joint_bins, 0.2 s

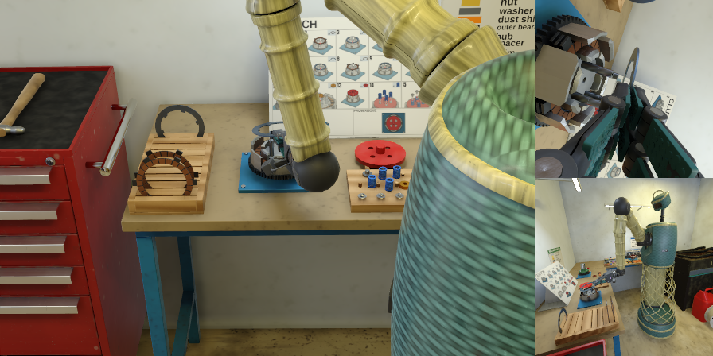R joints 122 19 -21 130 27 83 -78, 553 -637 130, 54 -82 -20, 11 -17 98, 2. Torso joints 726. Base. Camera 103 688 895, 30 -80 -53, -94 -34 -3

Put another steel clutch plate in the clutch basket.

125 128 129 128 129 133 130 0 128 128 128 128
